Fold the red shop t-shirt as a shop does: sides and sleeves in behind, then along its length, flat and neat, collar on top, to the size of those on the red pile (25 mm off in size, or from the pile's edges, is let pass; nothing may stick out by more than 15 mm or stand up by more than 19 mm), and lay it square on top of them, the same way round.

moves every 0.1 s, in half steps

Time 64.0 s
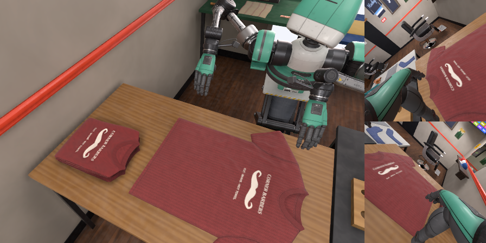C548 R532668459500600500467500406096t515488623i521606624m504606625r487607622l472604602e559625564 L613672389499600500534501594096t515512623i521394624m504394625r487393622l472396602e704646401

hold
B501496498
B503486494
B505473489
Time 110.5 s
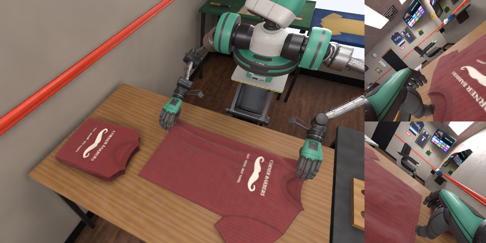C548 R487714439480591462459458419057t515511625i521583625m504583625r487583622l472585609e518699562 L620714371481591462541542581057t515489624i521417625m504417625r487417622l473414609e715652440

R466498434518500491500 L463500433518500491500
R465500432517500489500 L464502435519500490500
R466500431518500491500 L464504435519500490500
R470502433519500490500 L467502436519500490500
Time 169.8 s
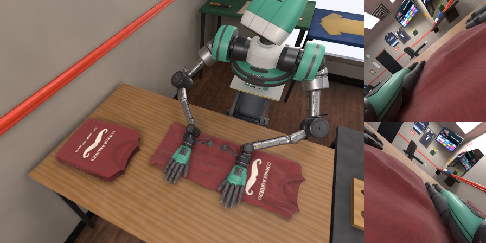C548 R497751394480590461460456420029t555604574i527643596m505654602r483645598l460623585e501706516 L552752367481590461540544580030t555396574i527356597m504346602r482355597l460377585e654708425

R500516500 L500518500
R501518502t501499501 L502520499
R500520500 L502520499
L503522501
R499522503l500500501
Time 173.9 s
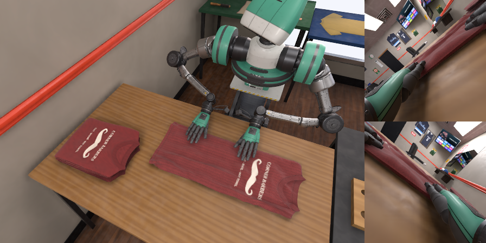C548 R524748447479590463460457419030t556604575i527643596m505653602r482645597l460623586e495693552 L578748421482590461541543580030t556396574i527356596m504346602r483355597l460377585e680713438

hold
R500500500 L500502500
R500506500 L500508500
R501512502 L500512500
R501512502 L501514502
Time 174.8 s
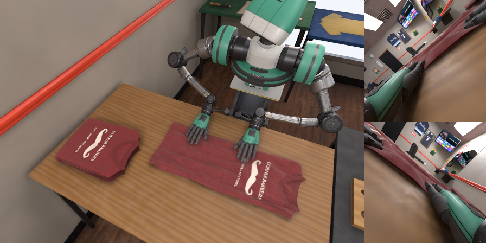C548 R524751447479590462460457419030t556604574i527644596m505654602r482645597l460623586e496694552 L578752421482590460541544580030t555396574i527356596m504345601r482354597l460377585e680714439

R498510501t499500500 L503512501m500501501
R498512501t499500500i500499501r501499500 L503514501t501501501i500502502m501502502
R498514501i500499502r501499501 L502514499r500502502
R501514502l499500500 L503516501t501502502i500502503m501503503
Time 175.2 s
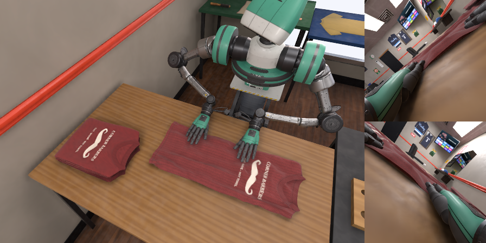C548 R524752447479590461460456420030t555605573i527645595m505654601r482646596l460623585e496694552 L578753421481589459541545580030t556395573i527355595m504345600r482354596l460377585e680714439

R501514502i500498503 L503516501t500502503
R498516501t501499502m499498502l500499500 L503518501i500503504r500502503
R498516501i501497504r501498503 Lm500503504r500503503l499501501
Rt501498503r501497503l500499501 Li500504504
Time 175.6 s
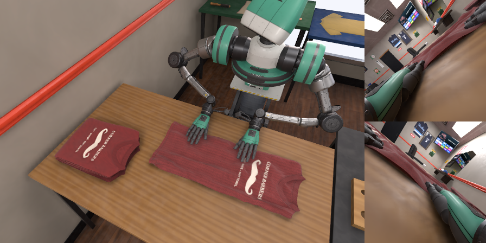C548 R524752447479589460460455420030t556605573i527645595m504654601r482646596l460623584e496695552 L578753421481589459541545579030t555395573i527355596m504345600r482354596l460377585e681714439

Ri501496504m500497503 Lt501503504m500504504r500503503
Rt500498504 Li500504504m500504504r500503504
Rr501497503 Lm500504504
Rm500498503 Lt502503504i500504504m500504505l500501502
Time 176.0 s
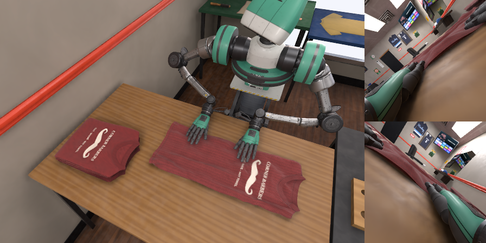C548 R524752447479589460460455420029t556604574i527644596m504654601r482645597l460623585e496695552 L578753421480589459540546579030t555396574i527356596m504346601r482355597l460377585e681714439

Rt501497503i500497504m500498503l500499501 Lr500503504
Li500504504
Ri500496504r500497503l500499502 Li500504505r500504504l500501501
Ri500496504 Lr500503503
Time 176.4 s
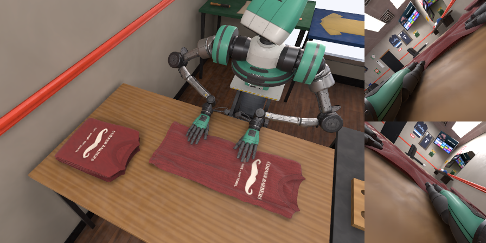C548 R524752447479589460460455420030t555604574i527644596m504654602r483645597l460623585e496695552 L578753421480589459540546579030t555396574i527357597m504346602r483355598l460378586e681714439

Rt501498503r500498503 Lt502503504r500503503
Rl500500499 Ll500501500
R499518503 Li499504504m500504504l500501500
Rt501498503i500496504 Lr499503503
Rl500500499 Ll500501499
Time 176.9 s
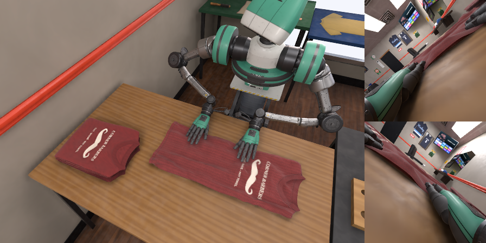C548 R524752447478589460460454420030t555604574i527643597m504653602r483645597l460622586e496695552 L578752421480589458540546579029t556396575i527357597m504347602r482356598l460379588e680714439

Rl499501498 Ll500498495
Li500503503l500500498
Ri500497504m500498502l499501497 Lr500502502l500498495
Rl499502496
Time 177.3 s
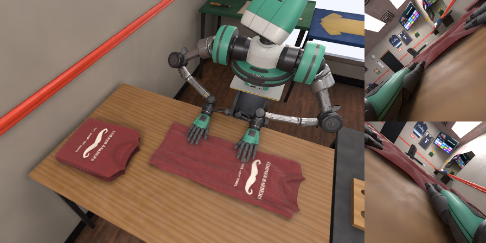C548 R524752447478589460460454420030t555604574i527643596m504653602r482645598l460622586e496695552 L578752421480589459540546579029t556396575i527357597m504347602r482355598l460378584e681714439

Rl499503495 Lt501502503i500503504l500498498
Rt502498503l499503494 Lm501503504
Rl499504493 Ll500500501
Rl499504492 Ll500501502
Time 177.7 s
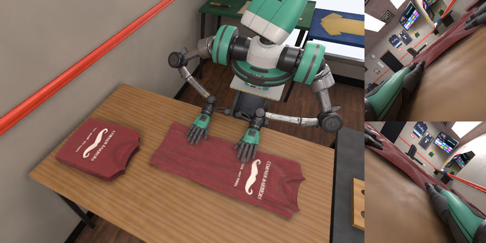C548 R524752447479589460460454420030t556604574i527644597m504653602r482645597l459624583e496695552 L578753421480589459540546579030t556396574i527356597m504346602r482355597l460376582e681714439

Rl500503495 Lt503504504l500502503
Ri500496505l501500500
Rl500499502 Lt502503503
Rt500498503l500499501 Lm500504504r500503503
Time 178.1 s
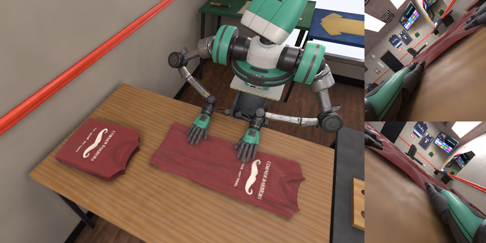C548 R524752447479589460460454420030t556604574i527644597m504653602r482645597l460624583e496695552 L578753421480589459540546579030t555396574i527356597m505346602r482355597l460377585e681714439

Ri501496504
Rl500499501
Rl500498502
Ll500500501
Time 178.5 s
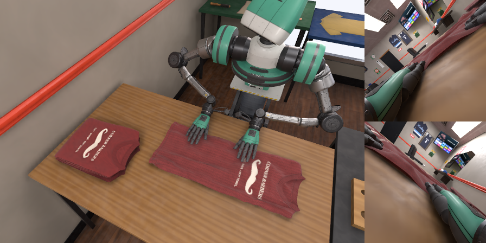C548 R524752447479589460460454420030t556604574i527644597m504653602r482645597l460624584e496695552 L578753421480589459540546579030t555396574i527356597m505347602r482355597l460377585e681714439

Ri500496504l500499501
hold
hold
Ri500496504 Ll500500499
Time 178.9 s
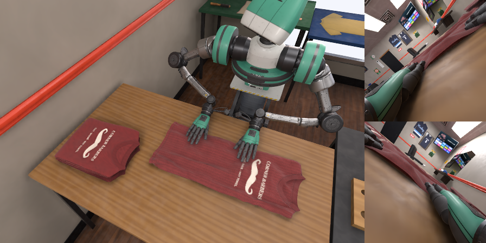C548 R524752447479589460460454420030t556604574i527644597m504653602r482645597l460623585e496695552 L578753421480589459540546579030t555396574i527356597m505347602r483355597l460377585e681714439

Ll500501500
hold
Li499504503
Ri500496505r500497503l501499501 Lr499502504
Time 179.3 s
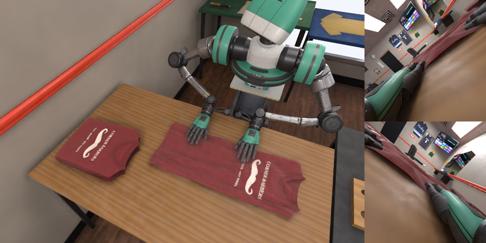C548 R524752447479589460460454420030t556604574i527643596m504653602r482645597l460623585e496695552 L578753421480589459540546579030t555396574i527357597m505347602r482355597l460377585e681714439

Ll500500501
Li499503504
Li499504505
Rl500500501 Lt501503503i499503504r500502502
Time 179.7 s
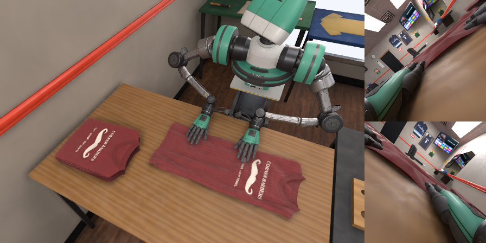C548 R524752447479589460460454420030t556604574i527643597m504653602r482645598l461623585e496695552 L578753421480589459540546579030t555396574i526357597m504347602r482355598l460377585e681714439

hold
Lt500502503
R499510503t500498502l499500500 L503510501t498501504r500503503
R498494501508500497500l499501499 L503496501
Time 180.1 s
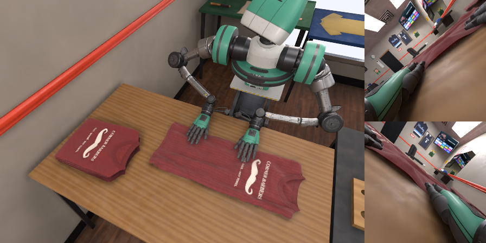C548 R524751447479589460460455420030t555603575i527643597m504653602r482644598l460623585e496695552 L578752421481589459541545579030t555397575i526357597m504347602r482356598l460377585e681714439

R500476500508500497500t500498502r500498502 L503478498507500496500t497501503i500503504m500504504
R502460499t499500501m500499501l500501499 L507464496507500496500t496500502
R507454496503500498500t498502500i500499500m500501499r500501499 L509456496506500498500t498499500i501500500m500501501r500499499
R508460494t499502498i500503497m500502498r500502498 L511460495t503499498i501498497m500497497r500498498l500500499
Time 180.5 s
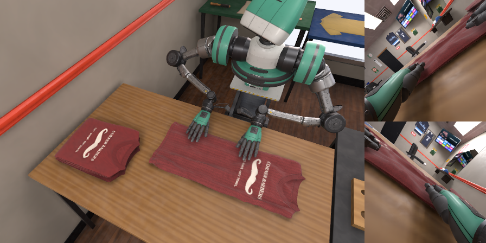C548 R525744447480591463460458419028t554603576i527640601m504652603r482643599l460624584e494692552 L580745421482591463541541581027t552397577i527359600m504350605r482357599l460377586e682713438

R518474491502500499500t501501498i500504496r500502498 L518470491t504499497r500498498
R528484484 L528482484i500498498m500497497e527474487
R542490477 L542490480t500499499i500499499e543462489
R556492472 L554492474e558450493
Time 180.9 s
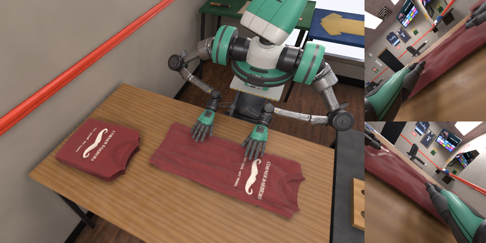C548 R532740443481591464459459418030t555604575i527643597m504653602r482645598l460624584e496697549 L587741417482591463541541581030t556396575i527357597m504346602r482355598l460377585e688707436

R564494470 L564492470e565440497
R564496467 L564496470t500500499e564436499
R555498471 L554498474t496498500
R543498479 L543498479t495498500
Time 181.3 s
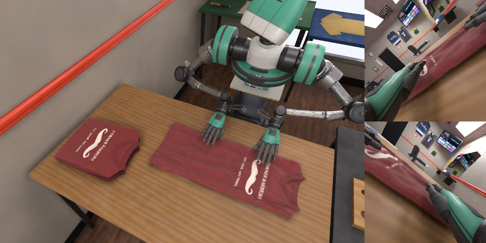C548 R544740437481591464459459418030t555604574i527643597m504653602r482645598l460624584e505711540 L599740411482591463541541581029t555396574i527357597m504346602r482355598l460377585e701695436

R529508486e520522475 L531506485t494498500
R521522491 L519522492t502501500
R513534494 L512536497
R508540497 L508540497
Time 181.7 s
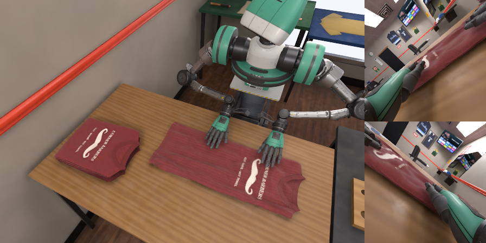C548 R548744435481591464460459418030t555604574i527643597m504653602r482645598l460624584e509715536 L603745410482591463541541581030t555396574i527357597m504346602r482355598l460377585e705690437

R504532499 L503530498
R503516501 L502516499
hold
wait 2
R498502501 L500502500
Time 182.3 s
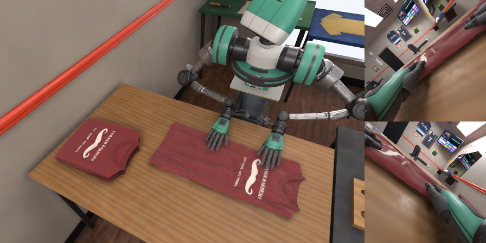C548 R548748435481591463459459418030t555604574i527643597m504653602r482645598l460624584e510715537 L603748409482591463541541581030t556396574i527357597m504346602r482355598l460377585e704692438

R498508501 L501508502
R500512500 L501512502
R501510502 L501514502
R501508502 L501514502
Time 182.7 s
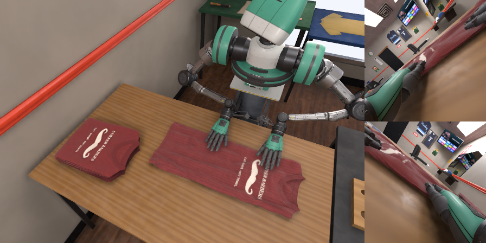C548 R548749435481591464459459418030t555604574i527643597m504653602r482645598l460624584e510716537 L603750410482591463541541581030t556396574i527357597m504346602r482355598l460377585e704692438

R500508500 L501514502
R500510500 L501516502
R501510502 L501516502
R501510502 L501514502m500502502
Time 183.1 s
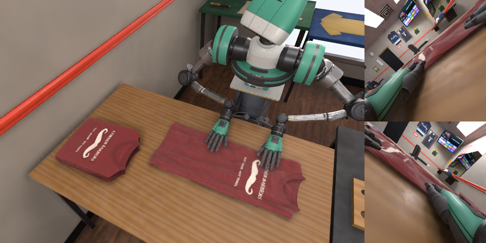C548 R548751435481591463459458419030t555604574i527644596m504654602r482645597l460624584e511716537 L603752410482590462541543581032t556396574i527355595m504344599r482354596l460377585e704693438

R500512500 L501514502m500503503r500502502
R500512500m500499501 L501514502t499500501i500503504m500504504l500500501
R501514502 L501516502m500504505r500503503
R501514502i500498502m500498502 L501516502i500504505m500505506r500504504
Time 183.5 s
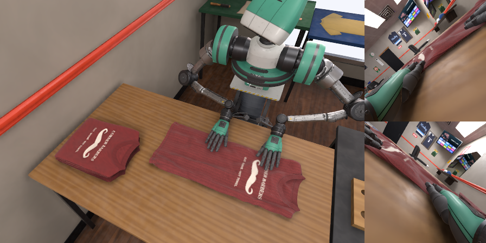C548 R548752435480590462460457419030t555605573i527645595m504655600r482646596l460624584e511716538 L603752410481590461541543580031t555395574i527354594m504344599r482353595l460377585e704694439

R501514502i500497502r500498502 L503516501i500505506
R501516502t501499502i500497503m500497503r500498503 L503518501t500501502m501506507r501504505
Ri499496504m500497504r500497504l500499500 Li500506506r501504505
Lt500501502i500506507m501506508r501505506l500501501
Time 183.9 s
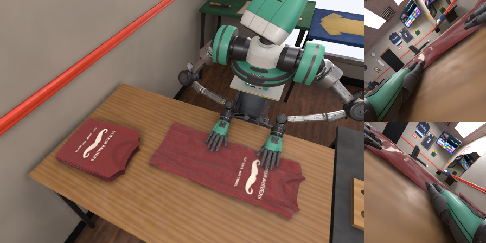C548 R548752435480590461459456420030t555605573i527645595m504655600r482647595l460624583e511716538 L603752410480590460540545580031t555396574i526355595m504345600r482354595l460377585e704694439

Rt502498503i500496505m500496505r500496504l500497502 Lt501501502i501506507m501507508
Rt501498503r501496504 Lt502502502i501507507r501505506
R498510501t502497503i500496505m500496505r501496505 L504514502
R497496502t501498503i500496505m500496505l501498503 L504506502t500501501i500507507m501507507r501505506
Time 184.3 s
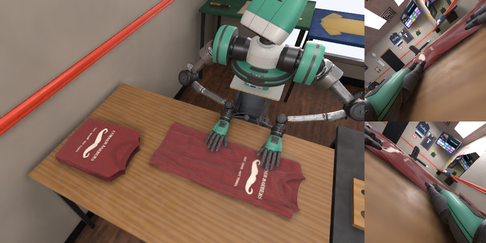C548 R548752435480590461460456420030t556604574i527644596m504654601r482646596l460622584e511716538 L603752409480589460540545580031t556396575i527356596m504346601r483354597l460377585e704694439

R493480504t501498503m500496504l501497503 L504494502
R489464505505500497500r500497503l500498502 L504482502508500494500m500507507r500505505
R484454505t499501500r500499500l500501500 L504472499
R481458508t499502498i500502498m500502497r499502497l499503498 L506468498t500499500m500503503r500502501l500500499
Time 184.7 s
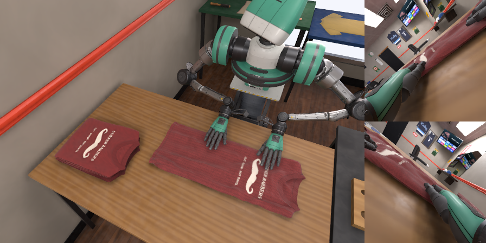C548 R546745436481591463459459419028t556602577i527641600m504650605r483642601l460621587e509714539 L604748410482591463541541581026t556397575i527361601m505351607r483359602l460378586e705692438

R481468510i500503497m500503497 L507466496504500499500t500499499i500499500r500498498
R473482513 L507470496i500496496m500496496r499496496
R463490517r500501499e467462522 L510478493t501500499i500495495m499495495r499496496
R453494524i500500499 L516486492t501500500m499495495
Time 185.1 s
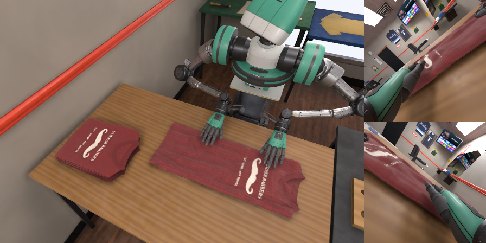C548 R541741439481591464459459418030t556604575i527644597m504653602r482644598l460623585e504709542 L606743409482592464541540582028t556396574i527358599m505349604r482356599l460378585e707687437

R444496528 L524490489t499500500r500499499
R437498532 L534492482t499500500m500499499l500500501
R431496534 L541494478t498499500
R428496536 L547496476t500499500
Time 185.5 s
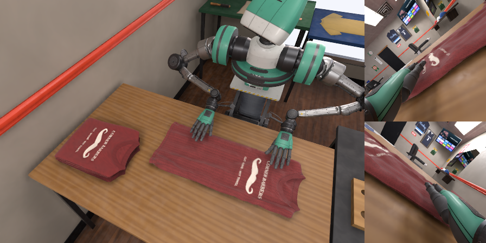C548 R528740445481591464459459418030t556604575i527643596m504653602r482645597l460623585e495694551 L612741405482592464541540582030t556396574i527356597m504347602r482355598l460377585e712678438

R426498537 L548496475
R428498536 L548496475
R432498535500498500500 L544498476t499500500
R439498531 L537498480l500500499
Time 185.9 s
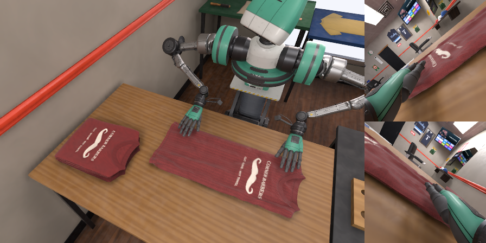C548 R513739453482591463459459418030t556604575i527643596m504653602r482645597l460623585e489673557 L622740400482592464541540582030t556396574i527356597m504347602r482355598l460378586e716665440

R446500526 L529500486
R455500523 L519506490
R463504520 L514514493
R472518516 L509522496
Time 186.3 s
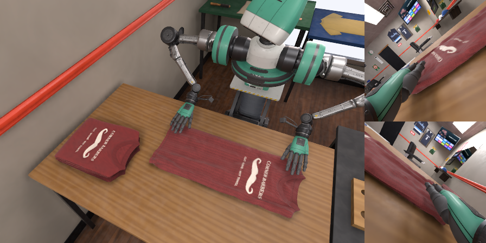C548 R503740457482591463460459418030t556604575i527643596m504653602r482645597l460623585e488659558 L627741398482592464541540582030t555396574i527356597m504347602r482355598l460378585e717660441

R479532512 L508530497
R484538508 L503532498
R487534506 L503528498
R493520504
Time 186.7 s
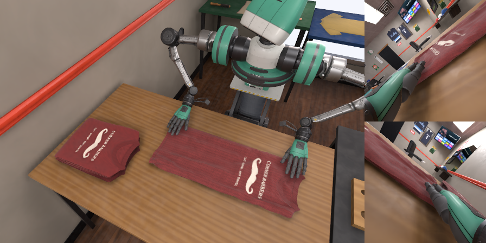C548 R499746459482591463460459418030t556604575i527643596m504653602r482645597l460623585e488662558 L628747397482592465541540582030t555396574i527356597m504347602r482355598l460378585e716664441

L501504502
hold
R500500500
R500502500 L500500500
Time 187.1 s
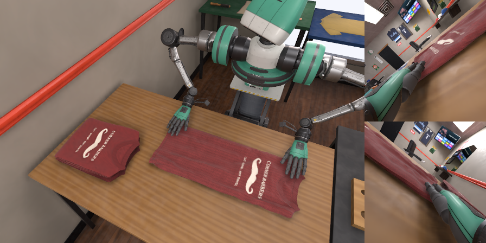C548 R499747459482591463459459418030t556604575i527643596m504653602r482645597l460623585e488662558 L628748398482592464541540582030t555396574i527356597m504347602r482355598l460378585e716665441

R500506500 L500506500
R501510502 L500510500
R501512502 L501514502
R501512502 L501514502
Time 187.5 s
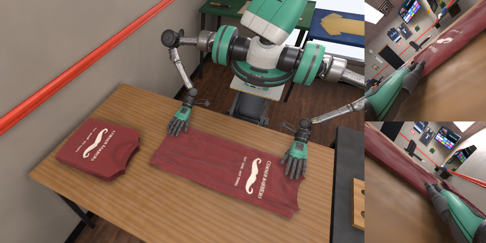C548 R499749460482591463460459418030t556604575i527643596m504653602r482645597l460623585e488664558 L628750398482592464541540582030t555396574i527356597m504347602r482355598l460378585e716666441

R500510500 L501514502
R500508500 L501514502
R500508500 L501514502
R501508502i500500501 L501514502t501500501
